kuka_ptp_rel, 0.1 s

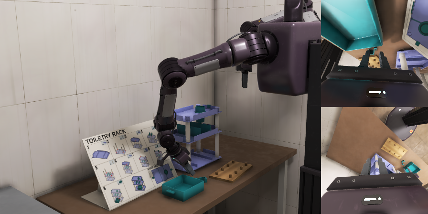R joints 132 37 -127 117 -67 24 111, 436 -168 399, 0 0 -100, -79 61 0, 22. L joints 67 57 -122 81 -29 28 15, 371 265 60, -12 -55 -82, 98 -21 0, 28. Torso joints 873. Base. Camera -812 1303 685, 79 -58 -20, -60 -80 -3

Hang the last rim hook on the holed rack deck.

; hold
